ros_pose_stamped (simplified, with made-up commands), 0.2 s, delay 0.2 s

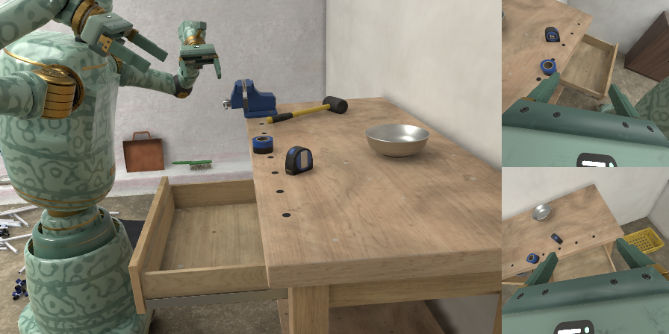R 407 -417 491, 81 -10 -59, -14 -99 -2, 110. L 465 66 377, 16 -81 -56, -98 -20 2, 92. Camera 562 -1279 590, 2 93 -36, 100 -5 -6
right_pose: {position: {x: 0.4070, y: -0.4173, z: 0.4908}, orientation: {x: 0.888, y: -0.066, z: 0.455, w: 0.021}}
right_gripper: {position: 0.1100}
left_pose: {position: {x: 0.4654, y: 0.0661, z: 0.3774}, orientation: {x: 0.686, y: -0.555, z: 0.360, w: 0.302}}
left_gripper: {position: 0.0920}

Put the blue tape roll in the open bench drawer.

right_pose: {position: {x: 0.4072, y: -0.4173, z: 0.4906}, orientation: {x: 0.888, y: -0.065, z: 0.455, w: 0.020}}
left_pose: {position: {x: 0.5386, y: 0.0215, z: 0.3187}, orientation: {x: 0.756, y: -0.536, z: 0.300, w: 0.224}}
